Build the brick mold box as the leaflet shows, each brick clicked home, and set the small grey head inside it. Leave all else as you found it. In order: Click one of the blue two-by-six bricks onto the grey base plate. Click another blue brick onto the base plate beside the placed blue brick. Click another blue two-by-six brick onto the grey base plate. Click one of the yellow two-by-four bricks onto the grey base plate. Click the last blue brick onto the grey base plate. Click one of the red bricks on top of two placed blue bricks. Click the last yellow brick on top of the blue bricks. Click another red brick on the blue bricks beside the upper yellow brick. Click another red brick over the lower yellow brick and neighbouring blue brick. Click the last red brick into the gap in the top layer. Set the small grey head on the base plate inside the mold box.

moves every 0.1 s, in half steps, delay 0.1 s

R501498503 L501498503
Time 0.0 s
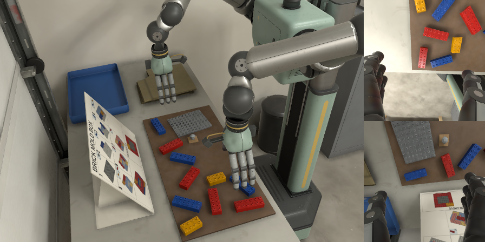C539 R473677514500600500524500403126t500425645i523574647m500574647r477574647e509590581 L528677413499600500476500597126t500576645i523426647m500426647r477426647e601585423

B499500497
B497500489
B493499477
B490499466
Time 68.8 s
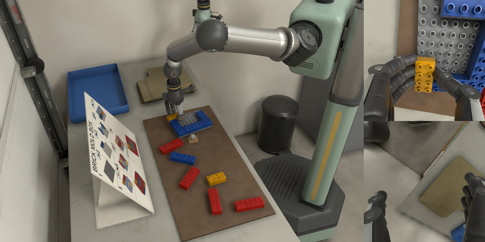C539 R518677621500600500447500415126t500425645i523574647m500574647r477574647e591590643 L482724535499600504541504409025t500522644i523479647m500479646r477479646e518609481

L504508499
L503502499
hold
hold
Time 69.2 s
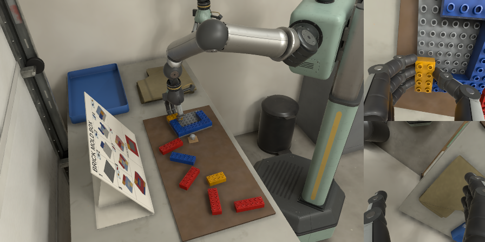C539 R518677621500600500447500415126t500425645i523574647m500574647r477574647e591590642 L482724535499600504541504409025t500522644i523479647m500479646r477479646e518609481

L504500499
hold
Lt500472488i500518494m500517494r500517495
Lt500488496i500508498m500507498r500507498
L502498501t500501500i500499500m500500501r500500501
Lm500499500r500499500
hold
L504498499t500500499i500499499m500499499r500499499
L504496499t500501500i500498500m500498500r500498500
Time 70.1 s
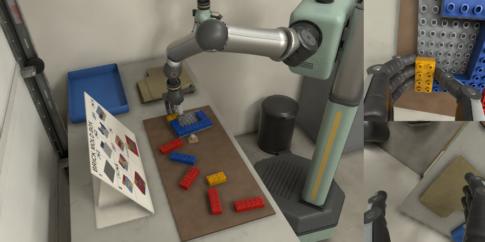C539 R518677621500600500447500415126t500425645i523574647m500574647r477574647e591590643 L482724535499600504541504409030t500524645i523477647m500477647r477477647e518609481

L503482499t500506500i500493500m500494500r500493500
L503468499498500499500t500511500i500490500m500491500r500490500
L504464487492500500500t500510500m500492500
L507472473484498497500t500506500
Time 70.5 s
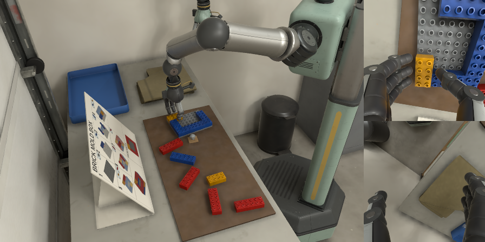C539 R518677621500600500447500415126t500425645i523574647m500574647r477574647e591590643 L482720533500600501541501409045t500532645i523469647m500469647r477469647e520606481

L506484466481498494500
L504496466481498494500
L505512477489500496500
L506526489
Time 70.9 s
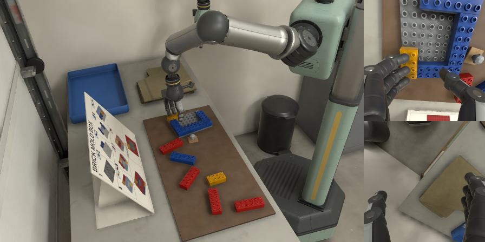C539 R518677621500600500447500415126t500425645i523574647m500574647r477574647e591590643 L483719526503599489542489410049t500534644i523467647m500468647r477467647e519604485

L504530493
L507534490
L508534488m500499500
Li500497502
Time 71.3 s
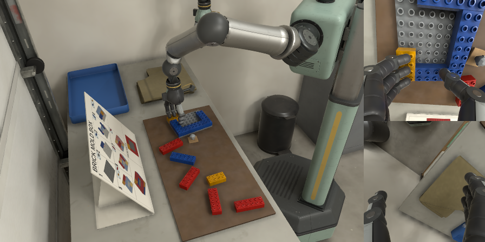C539 R519676621499600500447500415126t500425645i523574647m500574647r477574647e591590642 L483721526501600492542492409048t500534644i523469645m500469646r477469645e519606484

Lm500497501r500497502
Li500496503r500496502
hold
L506510495497500497500i500495504m500496502r500495503
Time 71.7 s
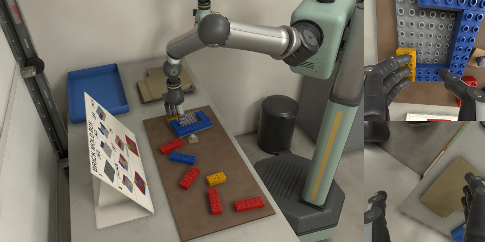C539 R519677621499600500447500415126t500425645i523574647m500574647r477574647e591590642 L483721526501600493542493409048t500534644i523469645m500468646r477469646e519606483

L503488499502500501500
L502478480502508501500i500495503m500497501r500495502
L508472448500520500500m500500499r500498500
L516478417500532500500i500501499m500501499r500501499
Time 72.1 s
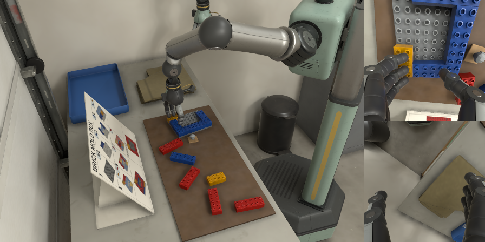C539 R518677621500600500447500415126t500425645i523574647m500574647r477574647e591590642 L483717519500600495533496406051t500534644i523464649m500466647r477464648e523605475

L519488399502538501500i500503498r500502499
L518496388503542499500m500501500r500502499
L517498386503542499500e557534413
L515500393501540498500e554528429
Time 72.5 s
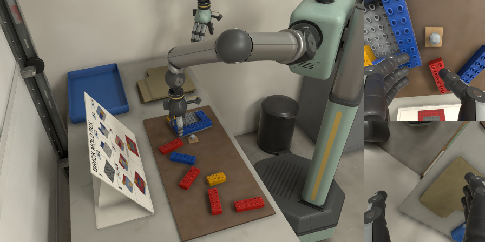C539 R518677621500600500447500415126t500425645i523574647m500574647r477574647e591590643 L486717495500600498503498400050t500534644i523467647m500467647r477467647e535610455

L515500398501540498500e552506449
L515500406500540500500e546484468
L516502417502538501500
L513510439500528500500
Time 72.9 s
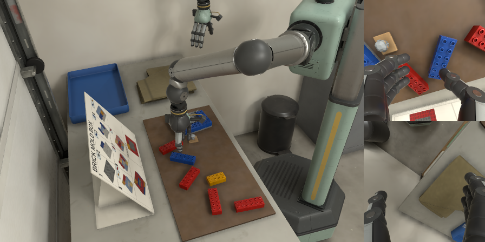C539 R518677621500600500447500415126t500425645i523574647m500574647r477574647e591590643 L488717478499600500477500403050t500534644i523467647m500467647r477467647e545609446

L508518463500520500500
L503516482
L504506495500504500500
hold
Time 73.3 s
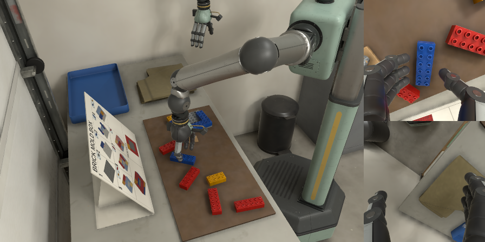C539 R518677621500600500447500415126t500425645i523574647m500574647r477574647e591590643 L489721472500600500468500405050t500534644i523467647m500467647r477467647e547608446

hold
hold
hold
L499512502t500499500i500502500m500502500r500502500
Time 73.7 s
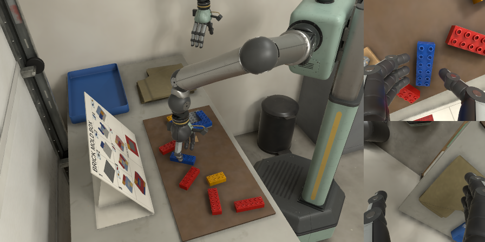C539 R518677621500600500447500415126t500425645i523574647m500574647r477574647e591590643 L489720472500600500468500405050t500534644i523467647m500467647r477467647e547608446

L495526503t500496500i500505500m500505500r500505500
L497528501500498500500i500505500m500505500
L500522500t500496500i500505500m500505500r500505500
L504510501500500500500t500496500i500505500m500505500r500505500
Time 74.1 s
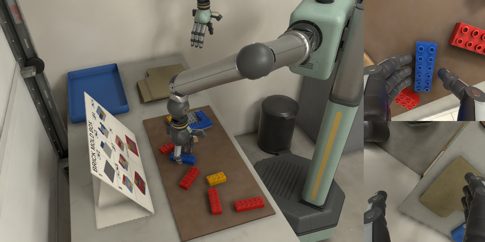C539 R518677621500600500447500415126t500425645i523574647m500574647r477574647e591590643 L488726473500600500469500405042t500531645i523472647m500472647r477471647e544613445

L504502501t500496500i500505500m500505500r500505500
Lt500496500i500505500m500505500r500505500
Lt500496500i500505500m500505500r500505500
Lt500496500i500505500m500505500r500505500
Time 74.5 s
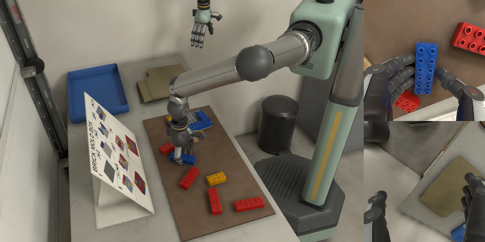C539 R518677621500600500447500415126t500425645i523574647m500574647r477574647e591590643 L488727473500600500469500405032t500527645i523478647m500477647r477477647e544614445

Lt500496500i500505500m500505500r500505500
Lt500501500i500505500m500505500r500505500
L504494501t500488497i500506498m500506498r500506498
L504484501t500475490i500512495m500512495r500511495
L503470503t500465483i500516493m500516493r500516493
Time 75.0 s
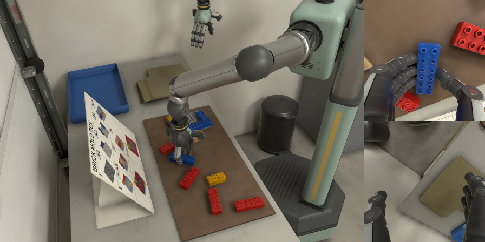C539 R518677621500600500447500415126t500425645i523574647m500574647r477574647e591590643 L488726473500600500469500405027t500525645i523481647m500481646r477481646e544613445

L505448518500494500500
L509436538500488500500t500467484i500518493m500517493r500517494
L511454571499478502500m500518493
L516484597500470500500t500468485r500518494e468520515
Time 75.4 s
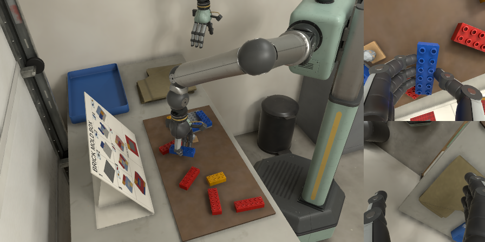C539 R518677621500600500447500415126t500425645i523574647m500574647r477574647e591590643 L489716479500600500475500403025t500524644i523481646m500481646r477481646e545609446

L518500608500466500500e454522527
L518500610500464500500e449506541
L516498610499464502500
L516496614501466503500
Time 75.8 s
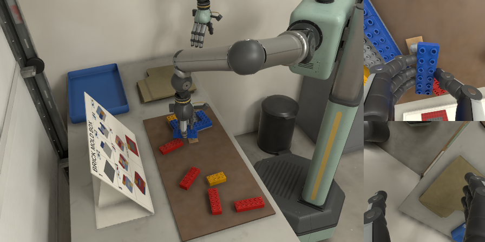C539 R518677621500600500447500415126t500425645i523574647m500574647r477574647e591590643 L492715505499600499504499400025t500524644i523481646m500481646r477481646e535610455

L518498617502466501500
L518498615502464501500
L518498610502466501500
L514498603503468503500
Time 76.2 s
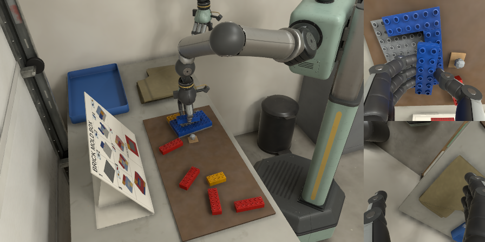C539 R518677621500600500447500415126t500425645i523574647m500574647r477574647e591590643 L496716527499600499526499403025t500524644i523481646m500481646r477481646e524604474

L513498579503474503500
L509498557502482501500
L506504529
L503510509502496501500
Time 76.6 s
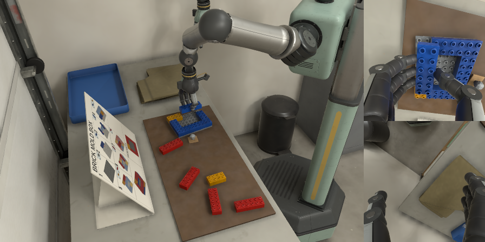C539 R518677621500600500447500415126t500425645i523574647m500574647r477574647e591590642 L498716542499600499541500409025t500524644i523481646m500481646r477481646e520602485

L502508501
L503502499
hold
hold
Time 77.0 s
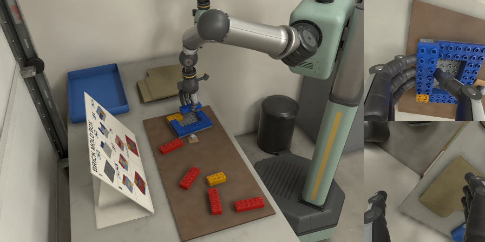C539 R518677621500600500447500415126t500425645i523574647m500574647r477574647e591590643 L498718542498600500543501410025t500524644i523481646m500481646r477481646e520603484

L502506501503500499500
L503516499505500497500
L503522497
L503520497
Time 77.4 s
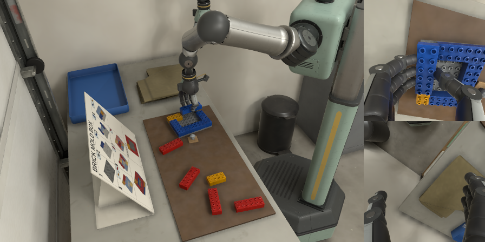C539 R518677621500600500447500415126t500425645i523574647m500574647r477574647e591590643 L498721542500600502543502410025t500524644i523481646m500481646r477481646e519605483

L503516499
L501512498
L503510499
L503508499
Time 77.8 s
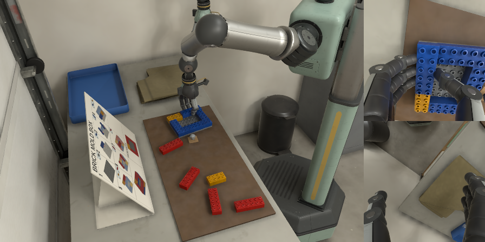C539 R518677621500600500447500415126t500425645i523574647m500574647r477574647e591590643 L498724542500600502542502410025t500524644i523481646m500481646r477481646e518607484

L503510497
L503512497
L503508497
L503504499
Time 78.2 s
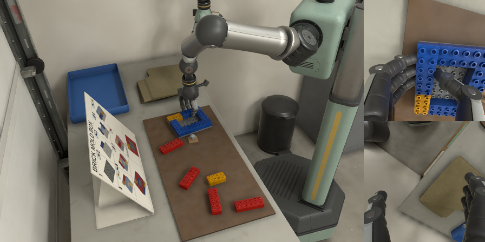C539 R518677621500600500447500415126t500425645i523574647m500574647r477574647e591590642 L498725542499600503542503409025t500524644i523481646m500481646r477481646e518607484

L503502499
hold
hold
Lt500476490i500514495m500514495r500514495
L503500499t500491498i500505499m500505499r500505499
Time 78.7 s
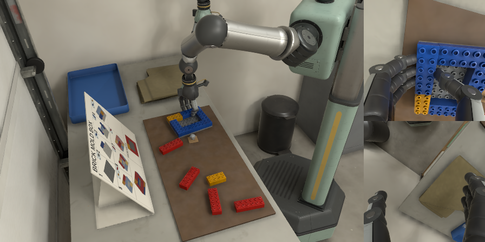C539 R518677621500600500447500415126t500425645i523574647m500574647r477574647e591590642 L498725542500600503542502409028t500525644i523479647m500479647r477479647e518607484

Lt500501500i500499500m500499500r500499500
hold
L503498499t500501500
L503494499i500499500m500499500r500499500
L504480499t500502500i500497500m500497500r500497500
L505466497t500507500i500491500m500491500r500491500
L511468485501500503500t500512500i500489500m500489500r500489500
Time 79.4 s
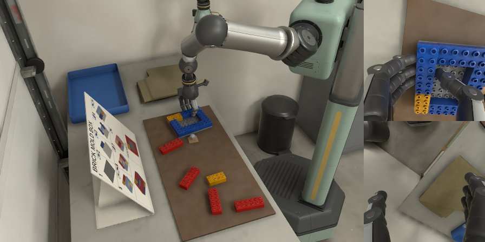C539 R518677621500600500447500415126t500425645i523574647m500574647r477574647e591590643 L498722542500600503543502410032t500527644i523477647m500477647r477477647e519605482

L518480470503500505500t500509501
L518492464503502505500t500504501
L517504466501502503500
L510518480t500499500
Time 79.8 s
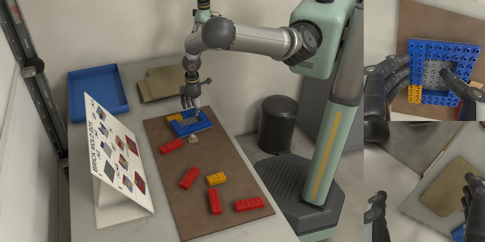C539 R518677621500600500447500415126t500425645i523574647m500574647r477574647e591590643 L501719535497600504542505409051t500536645i523468647m500467647r477467647e524606472

L507530492
L505538491
L509546486
L509542484i500498501
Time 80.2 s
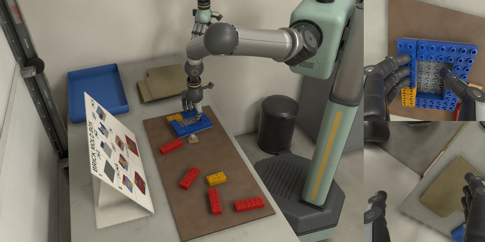C539 R519676622499600500447500415126t500425645i523574647m500574647r477574647e591590643 L501723534495600507541508409050t500535645i523469645m500468646r477469645e524609470

Li500497502
L506538487491500495500m500499502r500498502
Li500498503
Li500497504r500497503
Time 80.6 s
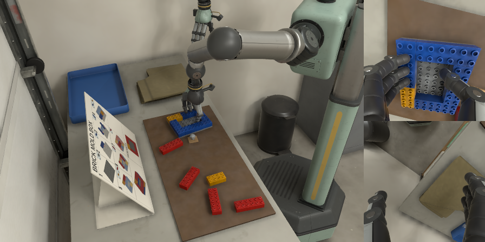C539 R519677621499600500447500415126t500425645i523574647m500574647r477574647e590590642 L501723533493599510541512410050t500535645i523468644m500468645r477468645e525611467

L506530489m500498503
L504502499484498491500i500496504r500496503
L499474504482498490500
L481466479487498494500i500497502
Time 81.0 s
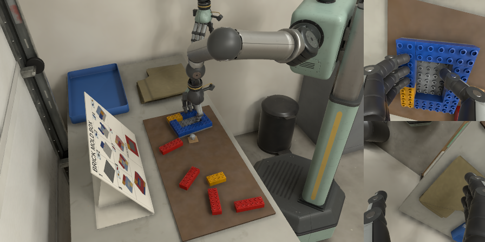C539 R518677621500600500447500415126t500425645i523574647m500574647r477574647e591590642 L501722533496600507542508409051t500535645i523467647m500466648r477467647e524608471

L468468442492494498500m500501500r500499500
L456480406494490498500i500502499m500501499r500502499
L448492391496490499500i500502498e528526446
L443498388497490497500i500502498m500501499e524534451
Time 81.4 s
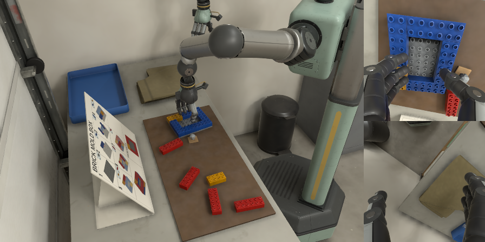C539 R518676621500600500447500415126t500425645i523574647m500574647r477574647e591590642 L493717519498600502546503412051t500535645i523466648m500467647r477466648e530610461

L442500390497490497500r500501499e520526464
L448502400496490499500
L457506415496490501500
L474512442497492501500
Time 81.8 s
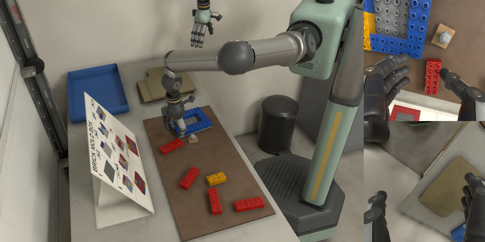C539 R518677621500600500447500415126t500425645i523574647m500574647r477574647e591590643 L480718496500600501553501415050t500535645i523467647m500467647r477467646e534615454

L487518469498496499500
L496512486
hold
L502498501
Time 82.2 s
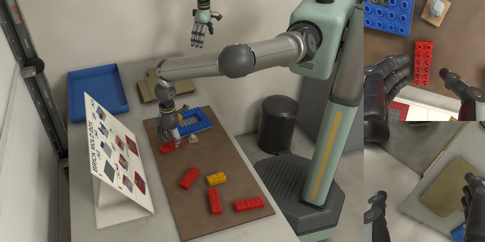C539 R518677621500600500447500415126t500425645i523574647m500574647r477574647e591590643 L477721490501600500555500417050t500535645i523467647m500467647r477467646e533616454

hold
L502500501t500498500i500502500m500502500r500501500
L499512504t500495500i500505500m500505500r500505500
L496522505m500505500
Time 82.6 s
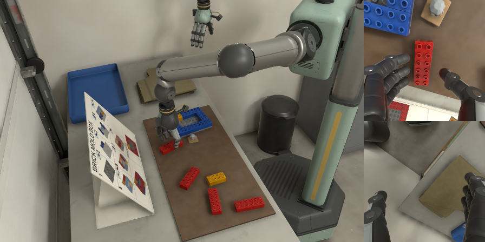C539 R518677621500600500447500415126t500425645i523574647m500574647r477574647e591590643 L476722490500600500555500417047t500534645i523468647m500469647r477468646e532616455

L499526504t500495500i500505500m500505500r500505500
L501522503t500495500i500505500m500505500r500505500
Lt500495500i500505500m500505500r500505500
L504500499t500495500i500505500m500505500r500505500
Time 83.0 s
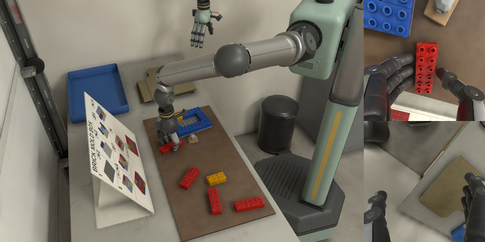C539 R518677621500600500447500415126t500425645i523574647m500574647r477574647e591590643 L476727491501600500555499417034t500528645i523475647m500476647r477475646e530617457

Lt500495500i500505500m500505500r500505500
Lt500495500i500505500m500505500r500505500
L502498501t500498500i500505500m500506500r500505500
Li500501500m500501500r500501500
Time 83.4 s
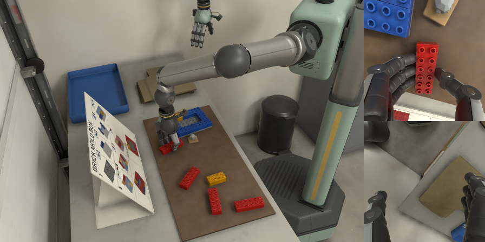C539 R518677621500600500447500415126t500425645i523574647m500574647r477574647e591590643 L476727491500600500555500417029t500525645i523479647m500479647r477479647e531617456

Lt500486495i500506498m500507498r500506498
L503496499t500473488i500512495m500513495r500512495
L503486499t500465482i500517493m500518492r500517493
L504472501m500518493
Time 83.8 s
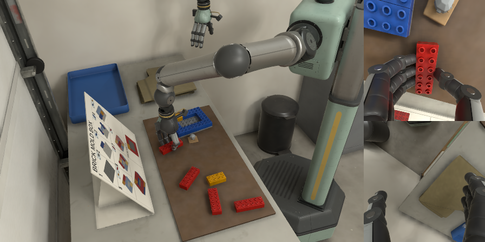C539 R518677621500600500447500415126t500425645i523574647m500574647r477574647e591590643 L476726491500600500555500417026t500523644i523480646m500480647r477480646e531617456

L510452509t500467484i500518494m500519493r500517494
L518438522499502502500t500468484
L537452547499510502500r500518494
L556480568500516500500
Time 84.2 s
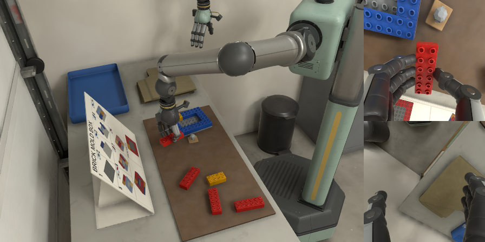C539 R518677621500600500447500415126t500425645i523574647m500574647r477574647e591590643 L479716496499600500553500415025t500523644i523480646m500480647r477480646e534614454

L562494576500516500500
L559498573500514500500
L547500557500510500500
L534500540502508501500
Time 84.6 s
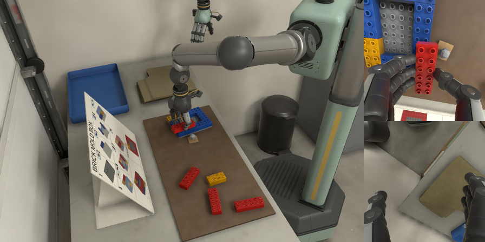C539 R518677621500600500447500415126t500425645i523574647m500574647r477574647e591590643 L491716511499600499544500410025t500523644i523480646m500480647r477480646e532611458

L517506520
L507512504
hold
hold
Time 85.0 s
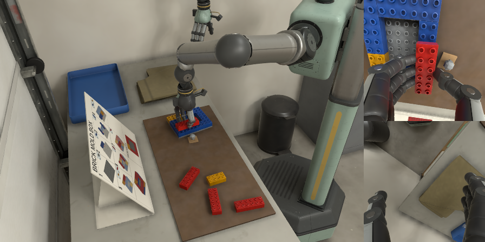C539 R518677621500600500447500415126t500425645i523574647m500574647r477574647e591590642 L493718513499600500542501409025t500523644i523480646m500480647r477480646e531611459

L502498501
hold
hold
L500494500502500501500
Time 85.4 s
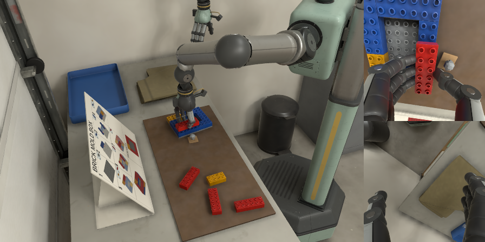C539 R518677621500600500447500415126t500425645i523574647m500574647r477574647e591590643 L493718513499600500542501409025t500523644i523480646m500480647r477480646e531611459

L501494498506500500500
L503502499
L503510499
L503510499
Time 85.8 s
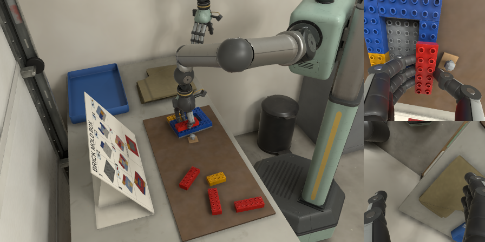C539 R518677621500600500447500415126t500425645i523574647m500574647r477574647e591590643 L493719513499600503542503409025t500523644i523480646m500480647r477480646e532613457

L502510501
L503510499
L503510497
L503506499
